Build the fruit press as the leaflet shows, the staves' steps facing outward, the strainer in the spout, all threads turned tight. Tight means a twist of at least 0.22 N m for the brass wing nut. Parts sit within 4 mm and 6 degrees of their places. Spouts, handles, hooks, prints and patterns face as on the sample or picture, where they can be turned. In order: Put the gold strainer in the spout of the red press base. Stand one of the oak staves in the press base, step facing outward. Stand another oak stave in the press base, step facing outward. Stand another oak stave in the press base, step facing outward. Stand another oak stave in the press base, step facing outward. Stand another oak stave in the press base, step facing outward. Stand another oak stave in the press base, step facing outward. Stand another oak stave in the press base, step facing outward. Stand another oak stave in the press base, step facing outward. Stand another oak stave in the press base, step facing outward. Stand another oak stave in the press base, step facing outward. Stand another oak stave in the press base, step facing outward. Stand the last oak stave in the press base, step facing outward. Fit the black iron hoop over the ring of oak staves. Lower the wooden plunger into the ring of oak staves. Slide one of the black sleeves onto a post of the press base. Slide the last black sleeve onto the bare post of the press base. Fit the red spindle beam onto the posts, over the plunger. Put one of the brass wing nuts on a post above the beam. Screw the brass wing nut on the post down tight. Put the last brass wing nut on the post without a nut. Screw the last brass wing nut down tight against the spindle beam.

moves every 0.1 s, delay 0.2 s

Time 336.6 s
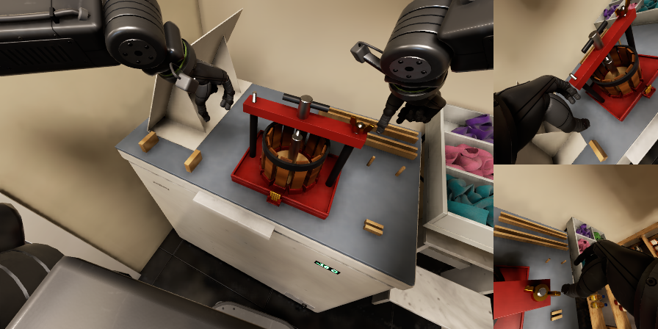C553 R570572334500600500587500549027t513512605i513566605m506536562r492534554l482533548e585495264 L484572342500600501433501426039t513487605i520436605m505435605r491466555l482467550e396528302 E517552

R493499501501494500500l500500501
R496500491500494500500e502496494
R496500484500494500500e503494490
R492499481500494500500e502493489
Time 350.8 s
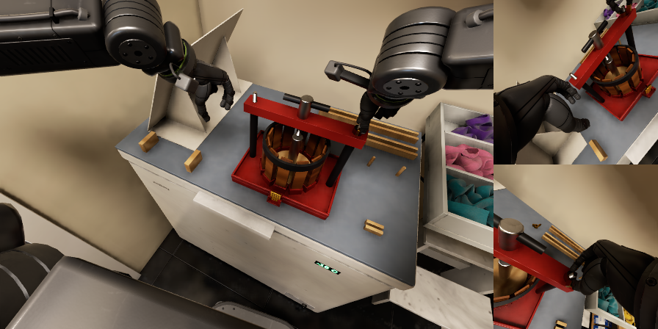C553 R555573334499600501556500583004t502526602i515549603m505537561r492534554l482533549e596505265 L484572342501600500433501426039t513487605i520436605m505435605r491466555l482467550e396528301 E517552

R505500497499488499500t508490502i498514502m500500501l500500501
R505498496499485499500t508489502i498515502
R506493497499486499500t510490502i497517502
R506485498499489500500t511492501i496518502
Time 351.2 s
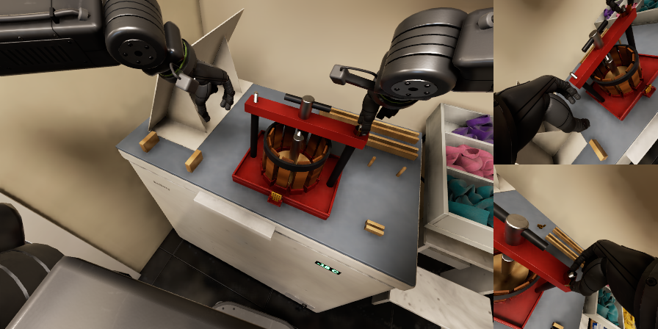C553 R556573333500600500546500589009t504522603i515551603m505537562r492534555l482533550e599505263 L484572342501600500433501426039t513487605i520436605m505435605r491466555l482467550e397528301 E517552

R505477499500493500500t510494500i495517501
R503477499t507498500i495511500e499492492
R501481498t499502500i499500500
R499488499t496503500i501494500
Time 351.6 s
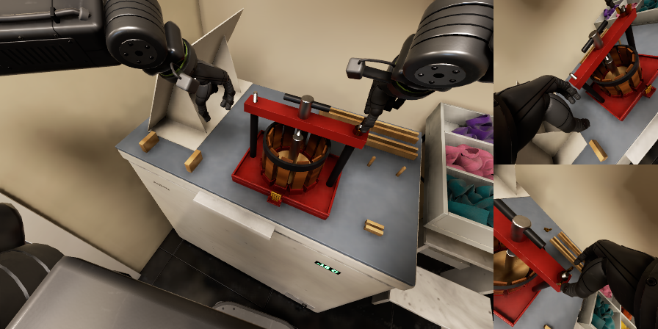C553 R557568333500600499535501594029t516512604i512569605m505537562r492534555l482533550e602506260 L484572342500600500433501426039t513487605i520436605m505435605r491466555l482467550e396528301 E517552

Rt496503500i502493500
hold
hold
R501500498
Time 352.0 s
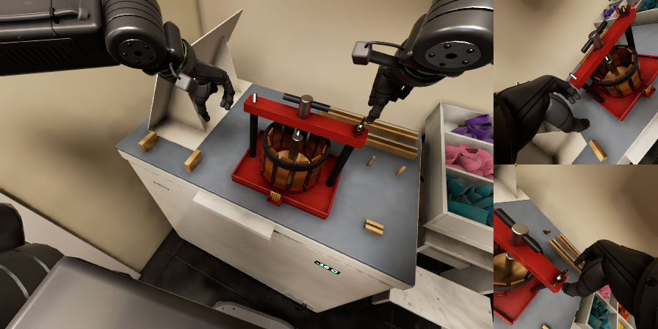C553 R556564333500600499534501594024t513514604i512565605m505537562r492534555l482533550e601504258 L484572342501600501433501426039t513487605i520436605m505435605r491466555l482467550e396528302 E517552

R501499498i500499500
R505498501500497500500
R512497504500493500500
R522495510500487500500
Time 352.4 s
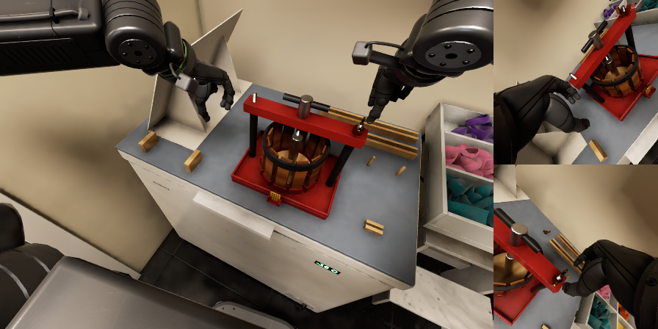C553 R556564333500600499534501594023t513515604i513564605m505537562r492534555l482533550e601504258 L484572342500600501433501426039t513487605i520436605m505435605r491466555l482467550e396528301 E517552

R531492514501482500500
R537491516501478500500
R538490516501478500500
R531492513501482500500
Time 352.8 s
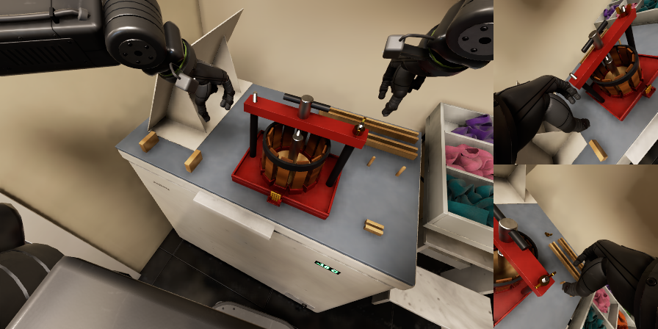C553 R564562337500600499518501598023t513515604i513564605m505537562r492534555l482533550e606508256 L484572342501600501433501426039t513487605i520436605m505435605r491466555l482467550e396528301 E517552

R522494509501487500500
R511496504501492500500
hold
R501499499
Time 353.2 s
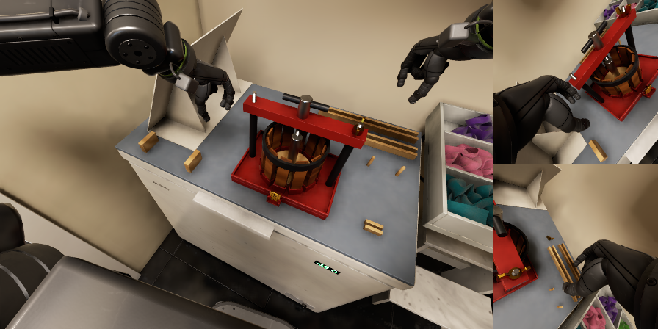C553 R575559342500600500497500600023t513515604i513564605m505537562r492534555l482533550e612515253 L484572342500600501433501426039t513487605i520436605m505435605r491466555l482467550e396528301 E517552

hold
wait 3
R498499499
hold
R498499499
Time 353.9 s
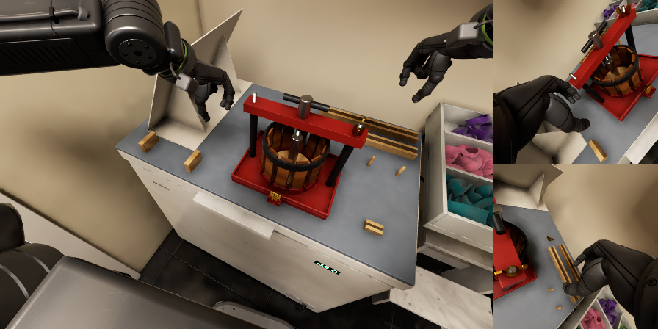C553 R575559343500600500495500600023t513515604i513564605m505537562r492534555l482533550e613516252 L484572342500600501433501426039t513487605i520436605m505435605r491466555l482467550e396528301 E517552

hold
hold
hold
B500499503
B500498512
